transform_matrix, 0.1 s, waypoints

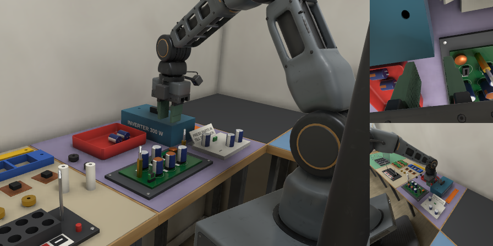R 526 24 98, 0 0 -100, -96 -30 -1, 33. Base. Camera -208 537 378, 75 -58 -32, -59 -80 7
matrix: 0.296 -0.955 0.005 0.526 -0.955 -0.296 0.003 0.024 -0.001 -0.005 -1.000 0.098; gripper: 0.033
base: 0.000 0.000 0.000

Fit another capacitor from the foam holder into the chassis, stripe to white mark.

matrix: 0.290 -0.957 0.007 0.475 -0.957 -0.290 -0.006 -0.055 0.008 -0.004 -1.000 0.087
base: 0.000 0.000 0.001
